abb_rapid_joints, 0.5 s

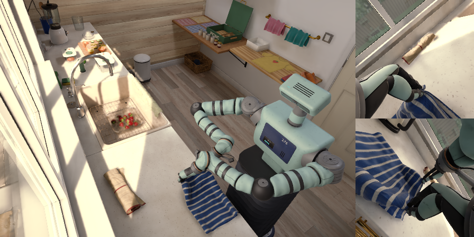R joints 54 56 -69 139 70 -122 128, 364 -166 988, 1 -14 -99, 100 0 1, 0, tips 12 31 104, 18 40 105, 3 41 104. L joints 86 5 -83 67 66 -76 113, 507 -169 988, 1 -17 -99, -100 7 -2, 0, tips 12 -28 105, 17 -39 104, 4 -39 104. Torso joints 338. Base. Camera 939 397 2063, -41 -62 -67, -86 51 6
T_ROB_R: MoveAbsJ [53.8,55.9,-69.1,139.0,70.1,-121.9,127.8], vmax, fine, tool0;
T_ROB_R: g_MoveTo 0.0;
T_ROB_R: Set_thumb [11.6,30.7,103.9];
T_ROB_R: Set_index [18.3,40.4,104.9];
T_ROB_R: Set_middle [2.9,41.2,104.4];
T_ROB_L: MoveAbsJ [85.8,4.6,-82.5,67.4,66.4,-76.1,113.1], vmax, fine, tool0;
T_ROB_L: g_MoveTo 0.0;
T_ROB_L: Set_thumb [11.6,-28.4,104.6];
T_ROB_L: Set_index [16.8,-39.1,104.4];
T_ROB_L: Set_middle [4.0,-39.3,104.3];
Set_torso [338.3];
Set_base [0.0,0.0,0.0];

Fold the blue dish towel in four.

T_ROB_R: MoveAbsJ [48.0,59.1,-68.5,137.2,57.0,-108.6,120.4], vmax, fine, tool0;
T_ROB_R: Set_thumb [15.2,50.1,95.9];
T_ROB_R: Set_index [15.8,26.8,98.0];
T_ROB_R: Set_middle [3.7,36.2,101.7];
T_ROB_L: MoveAbsJ [85.2,4.0,-82.9,66.5,65.6,-75.5,113.0], vmax, fine, tool0;
T_ROB_L: Set_thumb [15.4,-51.1,95.6];
T_ROB_L: Set_index [16.2,-26.3,98.5];
T_ROB_L: Set_middle [4.2,-34.5,101.4];
Set_base [-0.1,0.0,0.0];
